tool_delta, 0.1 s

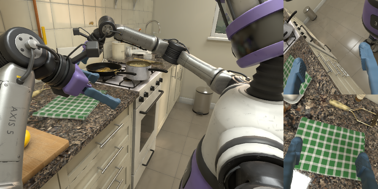R -269 210 788, -64 77 8, 13 0 99, 100. L -92 183 438, 53 55 64, 59 30 -75, 100. Camera 1325, 2 40 92, 100 -4 0

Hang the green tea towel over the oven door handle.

R493502518500500500496
